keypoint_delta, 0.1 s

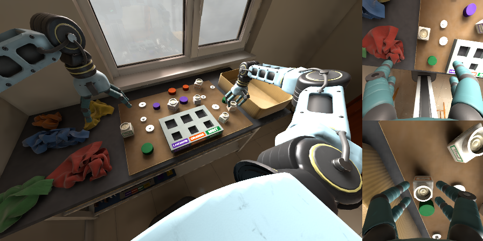R 326 516 558, 0 100 0, -99 0 -12, 50, tips 19 -33 131, 19 34 131, -19 34 131, -19 -34 131. L -256 305 301, 0 100 0, 86 0 51, 112, tips 19 66 131, 19 -66 131, -19 -66 131, -19 66 131. Base. Head -30 51. Camera 582, 0 78 63, 100 0 0

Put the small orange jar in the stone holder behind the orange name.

R500516500490501498508500501t500505500i500495500m500495500r500505500 L500500500500500500500500500
